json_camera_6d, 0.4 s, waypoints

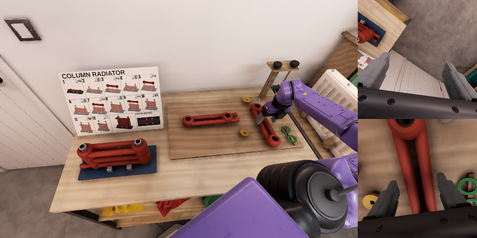R 420 5 799, -1 54 84, 99 -9 7, 67. L -540 87 229, 0 62 78, -84 43 -34, 94. Base. Head -33 52. Camera 694, 0 -62 -79
{"right": {"position": [0.420, 0.005, 0.799], "rotation": [-0.113, -0.839, 0.533, 0.993, -0.088, 0.072], "gripper": 0.067}, "left": {"position": [-0.540, 0.087, 0.229], "rotation": [0.543, 0.659, -0.520, -0.839, 0.426, -0.337], "gripper": 0.094}, "base": [0.000, 0.000, 0.000], "head": [-0.574, 0.902]}

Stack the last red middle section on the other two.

{"right": {"position": [0.420, 0.020, 0.823], "rotation": [-0.113, -0.842, 0.528, 0.993, -0.089, 0.071], "gripper": 0.067}, "left": {"position": [-0.540, 0.088, 0.229], "rotation": [0.543, 0.660, -0.519, -0.839, 0.427, -0.336], "gripper": 0.094}, "base": [0.000, 0.000, 0.000], "head": [-0.572, 0.901]}
